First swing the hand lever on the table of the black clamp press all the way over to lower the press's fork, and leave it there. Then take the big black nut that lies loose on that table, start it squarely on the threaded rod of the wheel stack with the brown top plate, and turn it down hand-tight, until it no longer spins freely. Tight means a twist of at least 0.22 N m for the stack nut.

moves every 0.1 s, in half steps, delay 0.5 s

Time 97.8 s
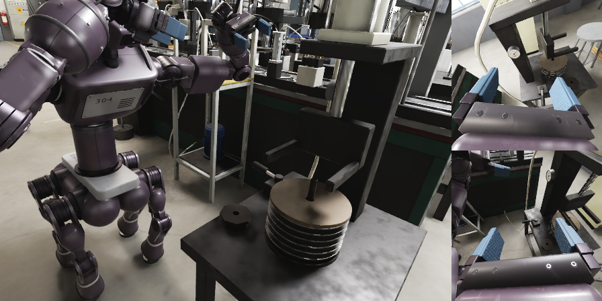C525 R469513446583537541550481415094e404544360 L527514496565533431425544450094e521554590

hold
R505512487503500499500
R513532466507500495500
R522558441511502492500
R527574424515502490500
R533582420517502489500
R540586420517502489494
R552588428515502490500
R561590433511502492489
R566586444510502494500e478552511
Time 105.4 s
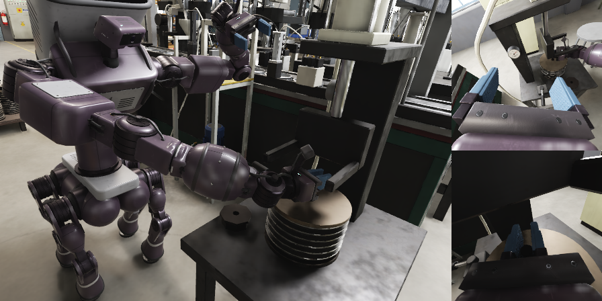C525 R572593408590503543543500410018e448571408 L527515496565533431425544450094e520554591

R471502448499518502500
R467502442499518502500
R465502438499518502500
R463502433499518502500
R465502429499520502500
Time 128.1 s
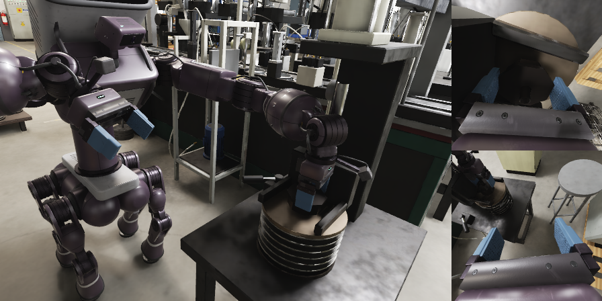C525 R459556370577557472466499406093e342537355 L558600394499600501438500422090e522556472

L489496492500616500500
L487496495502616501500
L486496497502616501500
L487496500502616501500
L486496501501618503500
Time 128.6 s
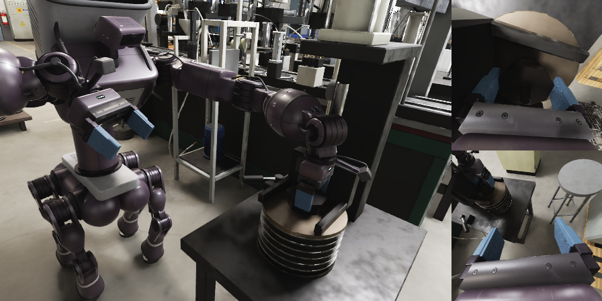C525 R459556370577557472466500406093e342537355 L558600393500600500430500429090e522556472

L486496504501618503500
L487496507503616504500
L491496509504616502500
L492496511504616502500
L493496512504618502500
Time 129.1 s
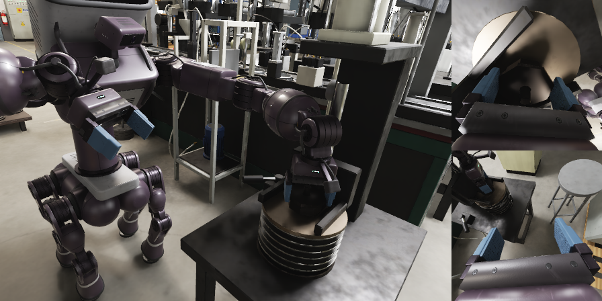C525 R459556371577557472466500406093e342537355 L555600393500600500403500523090e523556473

L498496512505618503500
L500494513506616501500
L502494513506616501500
L505498512505610498510
L503498506504576497500
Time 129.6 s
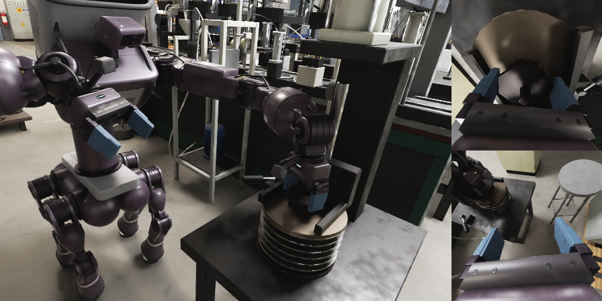C525 R459555371577557472466499406093e342537355 L553601395501600499470502595090e526556478

L501498503504528497500
L496498498504464497500
L492498494504414497500
L494500490503388499500
L498502487501382498500
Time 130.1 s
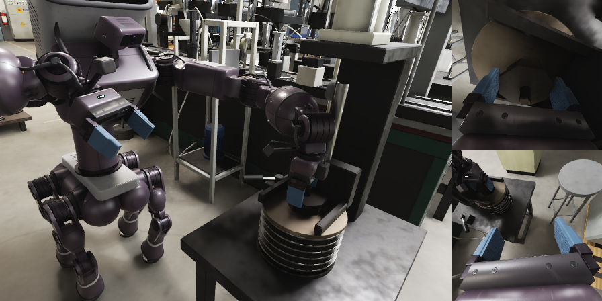C525 R459555370577557472466499406093e342537355 L553601398499600498566502575090e529555482

L499500486499382497500
L500498487499382497500
L504498488498382499500
L507500488498384499500
L509500491498384499500
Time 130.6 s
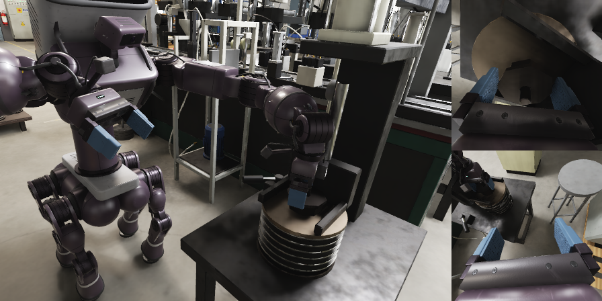C525 R459556371577557472466499406093e342537355 L552600397499600500536500593094e528555480

L511498492498384499500
L512500495498384499500
L513500498498382499500
L513500500498382499500
L514498503498384499500
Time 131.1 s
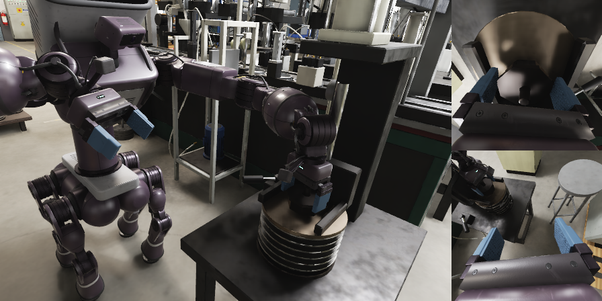C525 R459556371577557472466500406093e342537355 L553601394500600500438500578094e525555476

L512498504500384500500
L510500507500390500460
L506500506501426498460
L504500505501472498460
L497500496500536500500
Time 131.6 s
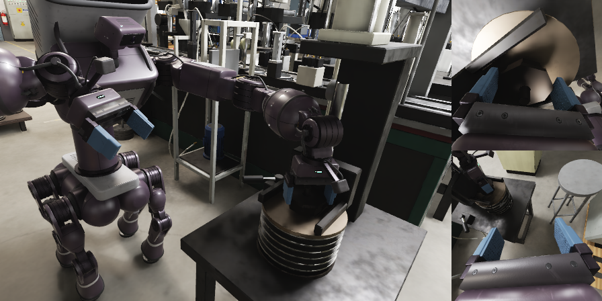C525 R459556370577557472466499406093e342537355 L556601393500600500401500486094e522555473

L492500494500586500460
L488500493502614501490
L487500495502622501490
L485500499501624503490
L486500501501622503500
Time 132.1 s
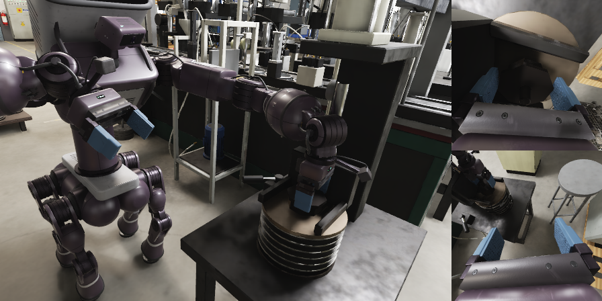C525 R459556371577557472466499406093e342537355 L558600394500600500436500423089e522555472

L486500504501622503500
L487498507503622504500
L488498510503622504500
L490498510504622502500
L494498511505606503500
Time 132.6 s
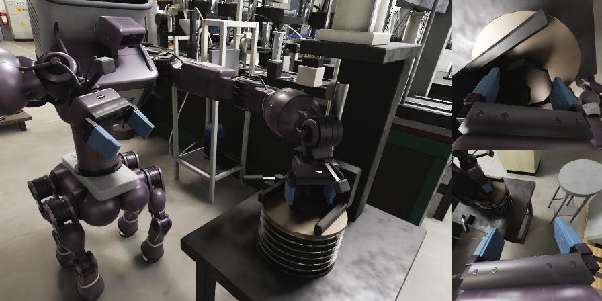C525 R459556371577557472466500406093e342537355 L555601392501600500400501506088e523555473

L495498509505586503500
L496498507504566500500
L499498506504554500500
L499498506504546500500
L500498504505544498500
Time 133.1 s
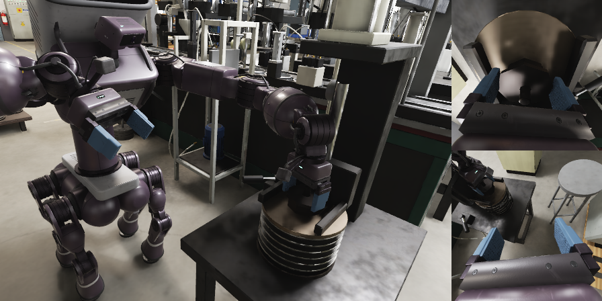C525 R459555371577557472466499406093e342537355 L553601394501600498458502591088e526555478

L500498504505544498500
L500498504505544498500
L500498504505536498500
L501498503504524497500
L498500499500494500500
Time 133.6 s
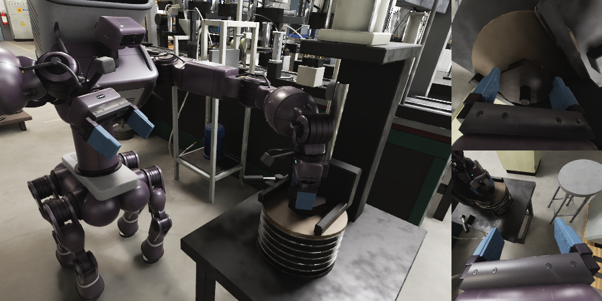C525 R459555371577557472466499406093e342537355 L552601396499600498516502599088e528555480

hold
hold
hold
hold
L499498502503506499500
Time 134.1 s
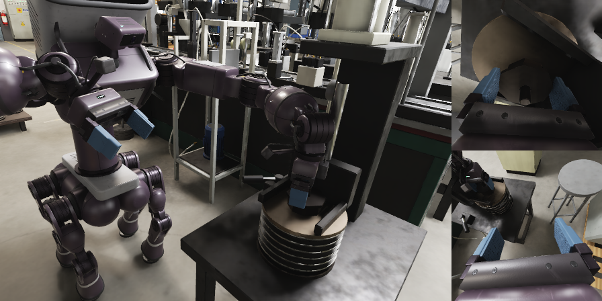C525 R459555371577557472466499406093e342537355 L553601397499600498546502589088e528555481

L499498502504518497500
L501498503504526497500
L501498503504528497500
L501498503504522497500
hold
L499498502
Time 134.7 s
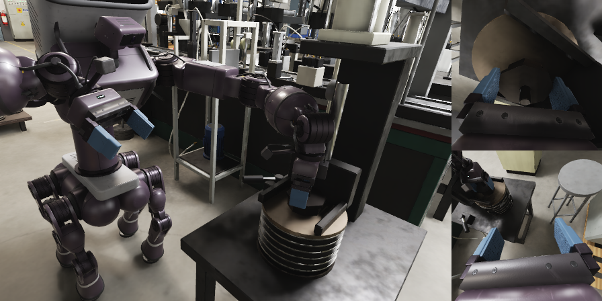C525 R459556371577557472466499406093e342537355 L553601397499600498543502590088e528555481

hold
L499498502501510498510
L499498502501504498500
L500498500500498500500
L500498500500496500500
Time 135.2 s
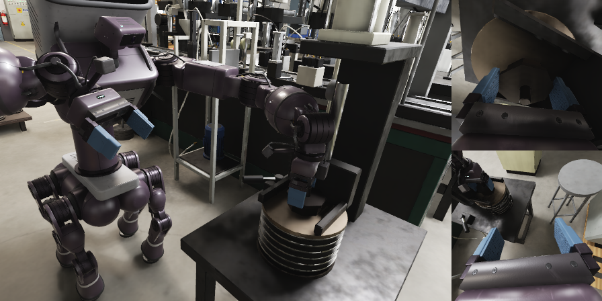C525 R459556370577557472466500406093e342537355 L553601397499600499553501585089e528555481

L501496498
L500478500
L495452502
L474438511498502492500
L448442522495504484500
L427454531492506477500
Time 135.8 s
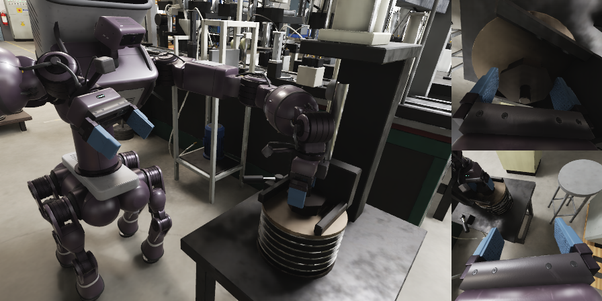C525 R459555371577557472466499406093e342537355 L553600397500600499551501586094e528555481

L416464535490506476500
L411472536490506476500
L413474535492506477500
L430478529494504481500
L450484521496502486500
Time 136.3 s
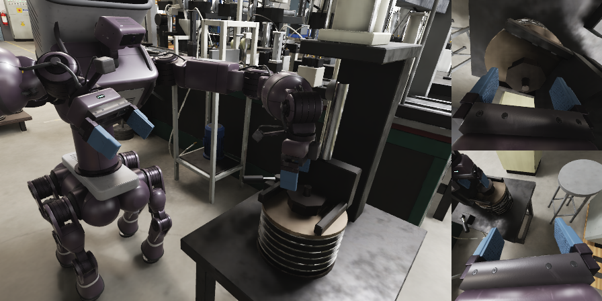C525 R459555371577557472466500406093e342537355 L546588400507600497553499585094e531549486

L474494511498502492500
L491498504
hold
hold
hold
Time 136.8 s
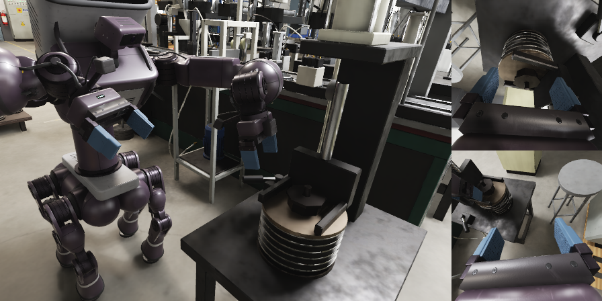C525 R459555371577557472466500406093e342537355 L526581409526596488556495583094e536545498

hold
hold
hold
hold
hold
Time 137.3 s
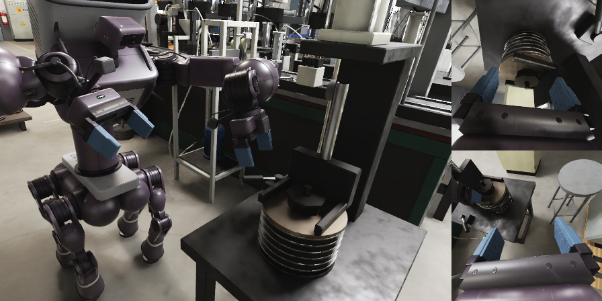C525 R459555371577557472466500406093e342537355 L524581410529595488556494582094e536544499

hold
hold
hold
hold
hold
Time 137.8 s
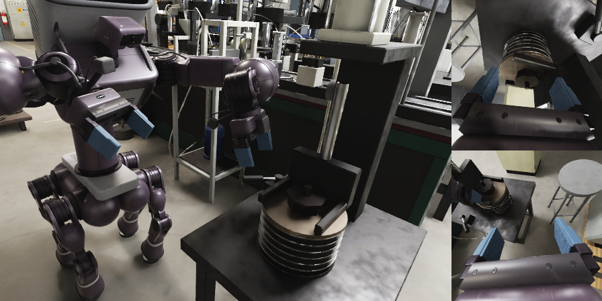C525 R459555371577557472466499406093e342537355 L524581410529595488556494582094e536544498

done
